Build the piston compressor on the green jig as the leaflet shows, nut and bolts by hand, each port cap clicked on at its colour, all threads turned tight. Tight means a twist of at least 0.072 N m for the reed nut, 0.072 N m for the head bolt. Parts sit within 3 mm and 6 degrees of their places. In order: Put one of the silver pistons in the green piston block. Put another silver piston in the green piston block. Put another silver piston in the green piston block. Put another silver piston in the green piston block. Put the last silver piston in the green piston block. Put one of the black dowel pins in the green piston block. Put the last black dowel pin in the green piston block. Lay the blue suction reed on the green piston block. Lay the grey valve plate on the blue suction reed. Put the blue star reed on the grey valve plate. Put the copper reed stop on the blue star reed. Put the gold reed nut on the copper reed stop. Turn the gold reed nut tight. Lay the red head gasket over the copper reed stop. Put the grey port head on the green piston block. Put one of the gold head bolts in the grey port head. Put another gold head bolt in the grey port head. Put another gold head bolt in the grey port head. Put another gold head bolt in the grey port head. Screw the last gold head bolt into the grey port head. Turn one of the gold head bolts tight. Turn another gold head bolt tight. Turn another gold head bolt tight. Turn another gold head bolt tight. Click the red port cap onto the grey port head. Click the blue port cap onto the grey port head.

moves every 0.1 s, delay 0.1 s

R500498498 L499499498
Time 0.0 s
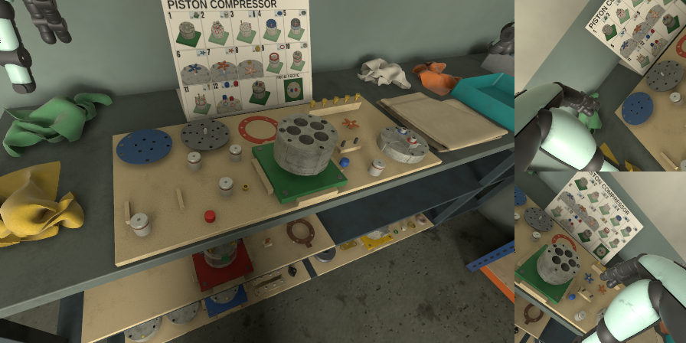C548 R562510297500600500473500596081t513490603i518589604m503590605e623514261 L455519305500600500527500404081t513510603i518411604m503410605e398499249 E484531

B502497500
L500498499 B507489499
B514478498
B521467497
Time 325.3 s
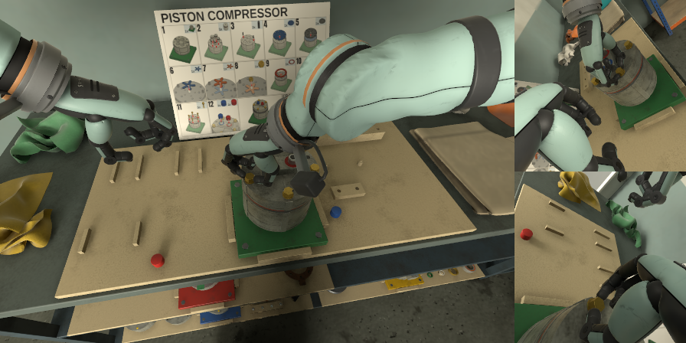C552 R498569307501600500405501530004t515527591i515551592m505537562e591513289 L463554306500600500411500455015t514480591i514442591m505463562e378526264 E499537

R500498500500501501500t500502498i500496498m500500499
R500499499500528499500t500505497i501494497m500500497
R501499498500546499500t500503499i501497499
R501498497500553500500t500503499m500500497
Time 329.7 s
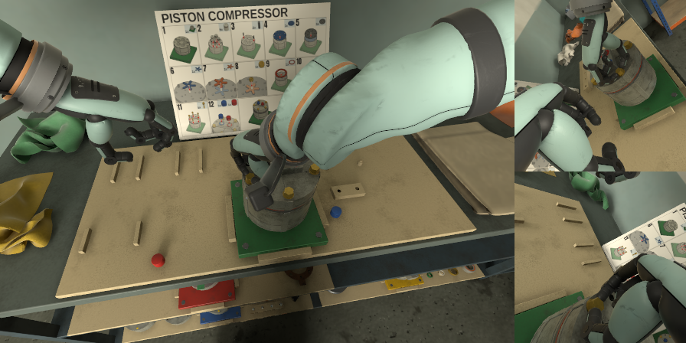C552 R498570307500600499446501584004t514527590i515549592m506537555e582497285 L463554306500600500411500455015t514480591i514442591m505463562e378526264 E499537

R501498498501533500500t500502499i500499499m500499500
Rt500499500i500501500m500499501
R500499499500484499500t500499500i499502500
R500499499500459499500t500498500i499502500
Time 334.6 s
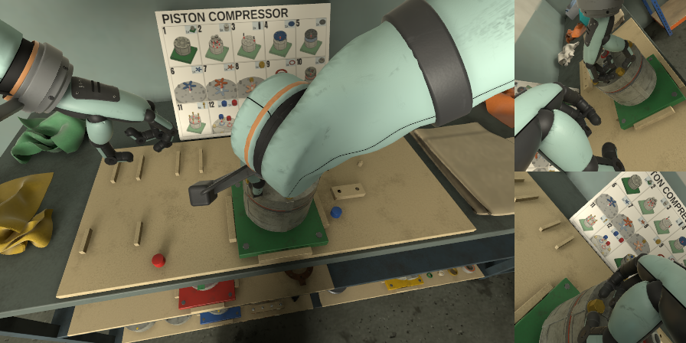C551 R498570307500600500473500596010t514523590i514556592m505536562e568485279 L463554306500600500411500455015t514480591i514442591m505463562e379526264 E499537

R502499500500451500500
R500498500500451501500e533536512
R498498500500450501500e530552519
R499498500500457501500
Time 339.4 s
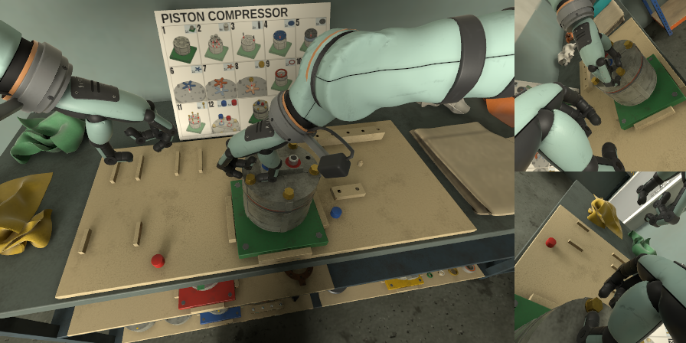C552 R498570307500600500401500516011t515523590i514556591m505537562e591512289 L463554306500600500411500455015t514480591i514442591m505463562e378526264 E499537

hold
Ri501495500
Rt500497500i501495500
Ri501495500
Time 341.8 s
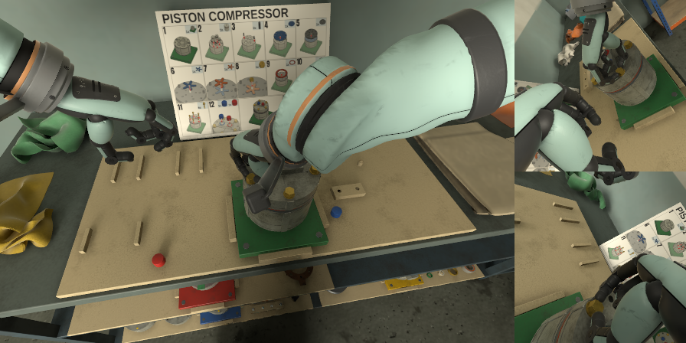C551 R498570308500600500440500580004t509526590i516548592m505537554e581496284 L463554306500600500411500455015t514480591i514442591m505463562e379526265 E499537

Rt500495500i500504500
Rt502497500i499508499m500499504
Rt504499500i499506499m500499506
Rt504501500i499503499m500499506
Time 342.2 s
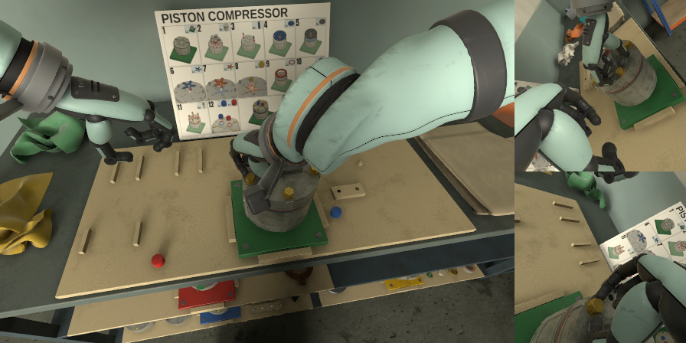C552 R498570307500600500440500580010t509522590i515553592m505537555e581495284 L463554306500600500411500455015t514480591i514442591m505463562e379526264 E499537

Rt503501500m500500504
Rm500501503
hold
Rt501500500
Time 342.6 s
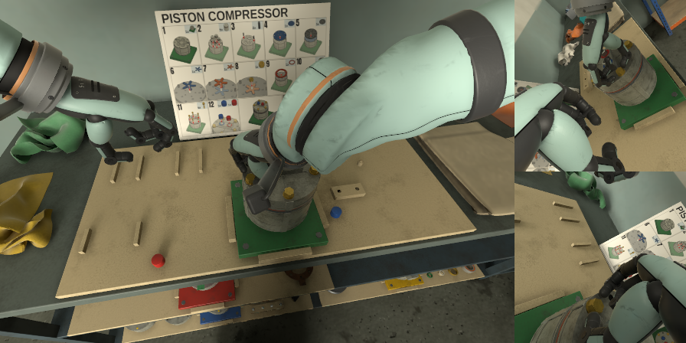C552 R498570307500600500440500580011t514523590i515556591m505537562e581496284 L463554306500600500411500455015t514480591i514442591m505463562e379526264 E499537

R501498499
R501497499 L501499499t500498500i500502500
R504489499 L509501503500496500500t500498499
R510477500500501500500 L520504508500492500500t500499500i500501500
R524472503500502500500 L531507513500488500500t500499500i500501500
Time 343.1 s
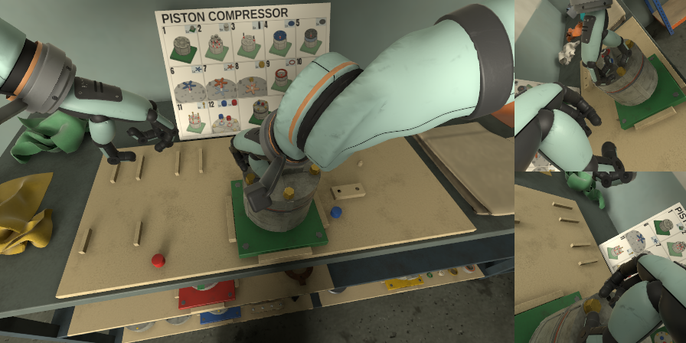C552 R500566308500600500440500580011t514523590i515556591m505537562e584493281 L466555307500600499413500451013t514479590i514443592m505463562e382527268 E499537

R538474505500503500500 L539509517501484500500t500496499i500504499m500500499
R547485506499503500500 L543510518501482500500t500501500i500501500m500500501
R549497506499503500500 L544510519501481500500t500499500m500500501
R536510505500503499500 L542510519501482500500m500500501
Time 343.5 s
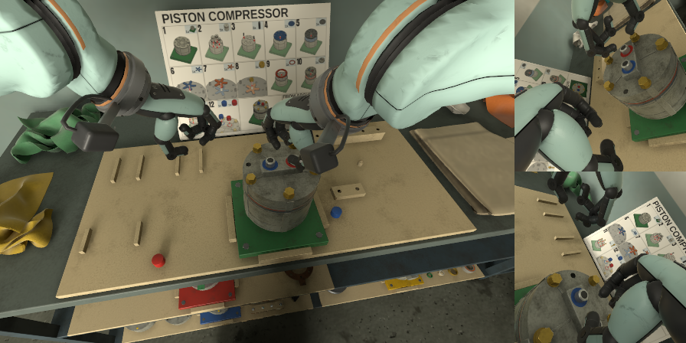C551 R513558310499600500443500582011t514523590i515556591m505537562e597494273 L480559314500600499424499435010t514477590i515446591m505463562e392526280 E499537

R519519502500502499500 L540509517501483500500
R506515500 L532508514501486500500
L523505510502489500500
R499499498 L513502505502494499500
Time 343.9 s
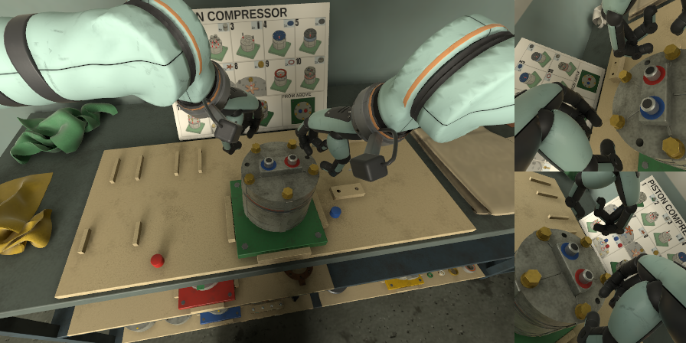C552 R523564311500600500445500584011t514523590i515556591m505537562e605500270 L496563322499600498443498418010t514476590i514444591m505464563e409524292 E499537

L505500500501498499500
hold
L499498499
hold
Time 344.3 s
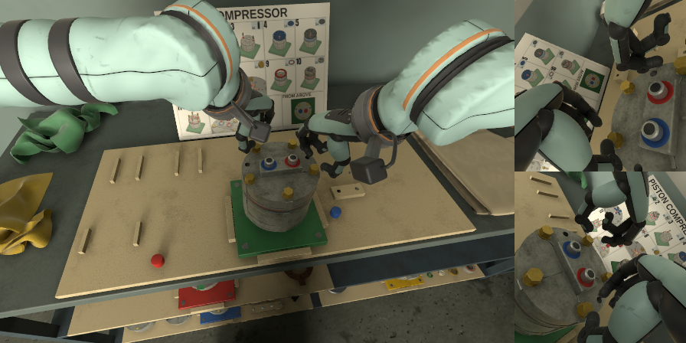C552 R524564311500600500446500584011t514523590i515556591m505537562e605500270 L500564323500600500448500415010t514476590i514444592m505464563e414524294 E499537

hold
hold
R499499500
hold
hold
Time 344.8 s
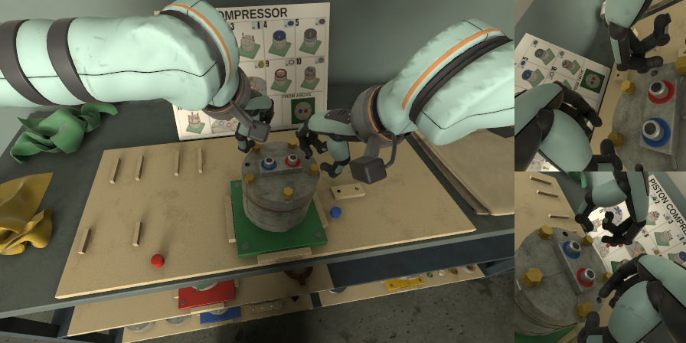C552 R523565311500600500446500584011t514523590i515556591m505537562e605500271 L500564323500600500448500415010t514476590i514444592m505464563e414524294 E499537

hold
R500502498 L500503499
R500506499 L500507499
R500508499 L499508499
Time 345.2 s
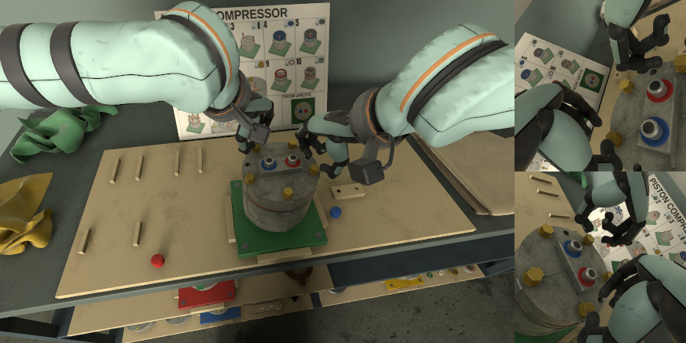C552 R524566311500600500445500584011t514523590i515556591m505537562e605500271 L500566323500600500448500415010t514476590i514444592m505464563e414525294 E499537

R499507499 L499508499
R499504499 L499504499
hold
hold
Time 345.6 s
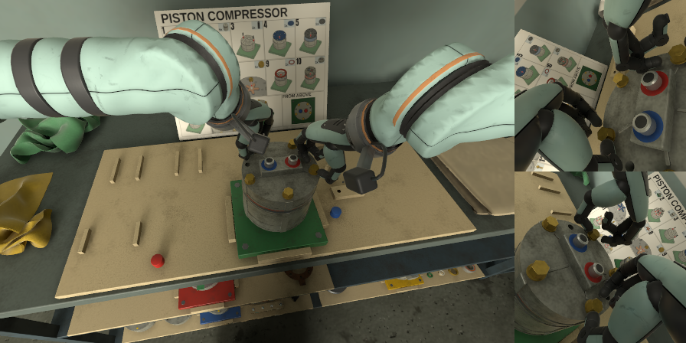C552 R524569311500600500446500584011t514523590i515556591m505537562e605501272 L500569323500600500448500415010t514476590i514444592m505464563e414527294 E499537

Rt500502500i500498500 Lt500497500i500503500
Rt500505500i500496500 Lt500495500i500505500
Ri500496500
Ri500496500 Lt500501500i500505500
Rt500497500i500496501 Lt500502500i500505500
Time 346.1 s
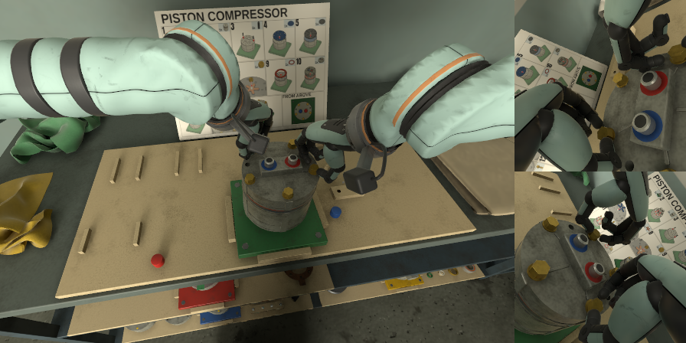C551 R524569311500600500446500584006t514526591i515553591m505537562e605501272 L500568323500600500448500415006t514474591i515449592m505464563e414527294 E499537

Ri500496501 Li500505500
Ri500495500
Ri501494500 Lt500497499i500502499m500500499
Ri500496500 Lt501493497i501503497m500500497
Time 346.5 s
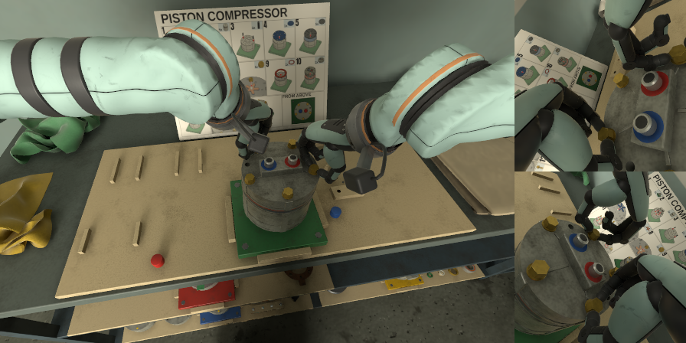C552 R523569312500600500446500584007t514523591i515549592m505537562e605501272 L500568323500600500448500415006t514476591i515452592m505464563e414527294 E499537

Rt501503499i501497498 Lt501492496i501505496
Rt501505498i501496496m500500498 Lt501493497m500500497
Rt501507497i502493494m500500497 Lt500493497i501506497m500500497
Ri501493495
Rt500505498i501492496m500500497 Lm500500497
Rt500504499i501493497 Li501507497
